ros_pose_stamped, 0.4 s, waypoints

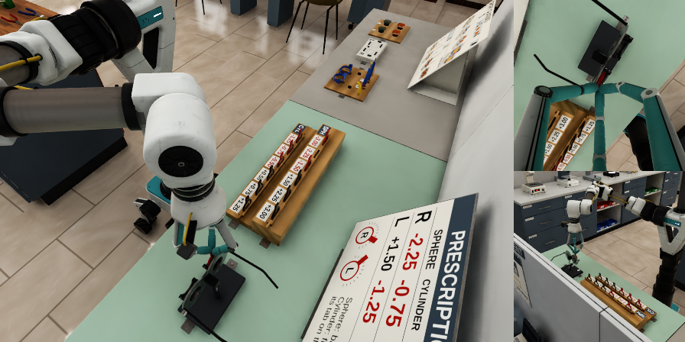R 549 -375 1019, 3 0 -100, -100 1 -3, 1, tips 0 -9 199, 4 3 198, -5 3 198. Base. Camera 732 -533 1542, -31 55 -78, 85 52 3
pose: {position: {x: 0.5494, y: -0.3749, z: 1.0188}, orientation: {x: -0.705, y: 0.709, z: -0.009, w: 0.011}}
gripper: {position: 0.0007}
thumb: {thumb_x: 0.0000, thumb_y: -0.0087, thumb_z: 0.1991}
index: {index_x: 0.0042, index_y: 0.0035, index_z: 0.1982}
middle: {middle_x: -0.0051, middle_y: 0.0034, middle_z: 0.1984}
base: {forward: 0.0000, left: 0.0000, turn_left: 0.000}

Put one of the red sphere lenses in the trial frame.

pose: {position: {x: 0.5502, y: -0.3758, z: 1.0068}, orientation: {x: -0.705, y: 0.709, z: -0.010, w: 0.011}}
gripper: {position: 0.0000}
thumb: {thumb_x: 0.0000, thumb_y: 0.0024, thumb_z: 0.1956}
index: {index_x: -0.0065, index_y: -0.0040, index_z: 0.1932}
middle: {middle_x: 0.0061, middle_y: -0.0053, middle_z: 0.1934}
base: {forward: 0.0002, left: 0.0000, turn_left: 0.000}
